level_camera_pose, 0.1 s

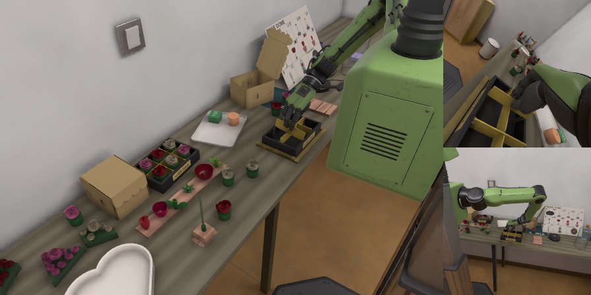R 209 648 899, -29 96 -6, -62 -23 -75, 0, tips 16 40 124, 24 52 126, 6 53 125, -10 43 56. Base. Camera 723, -2 63 77, 100 4 0
R552662475471596494438477425000t500500500i500500500m500500500r500500500 B500500500

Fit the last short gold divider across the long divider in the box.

R552662475473596494439478424000t502510497i498494498m499494497
